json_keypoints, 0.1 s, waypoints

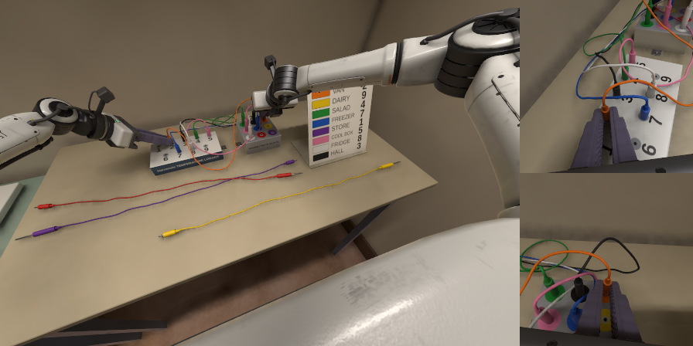R 703 -246 943, 71 -7 -70, -12 -99 -1, 12. L 701 113 912, 37 -62 -70, -86 -51 0, 12. Base. Camera 142 -26 1302, 61 -22 -76, -34 -94 0
{"right": {"points": [618.3, -237.0, 1027.4, 704.9, -230.3, 943.2, 701.3, -261.8, 942.8]}, "left": {"points": [656.5, 186.7, 995.7, 687.0, 104.6, 912.2, 714.3, 120.7, 912.3]}, "base": [0.0, 0.0, 0.000]}

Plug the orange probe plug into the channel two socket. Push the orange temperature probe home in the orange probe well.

{"right": {"points": [619.4, -237.4, 1016.5, 703.9, -236.1, 930.8, 701.6, -255.9, 930.5]}, "left": {"points": [657.3, 185.2, 997.4, 691.5, 107.1, 912.3, 708.8, 117.3, 912.3]}, "base": [-0.4, 0.0, 0.000]}
